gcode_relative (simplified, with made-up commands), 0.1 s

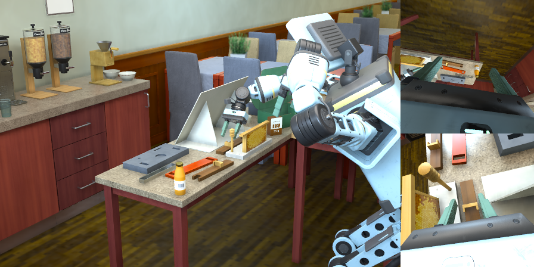R 670 -238 71, 16 63 -76, 97 -25 -1, 50. L 329 267 352, 31 -11 -94, 32 95 0, 110. Base. Camera 62 1897 791, 31 -90 -31, -95 -33 -1

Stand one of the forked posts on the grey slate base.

T1 G91 G1 X0.5 Y-0.1 Z-11.3 A-0.3 B-0.7 C0.0 S49.5
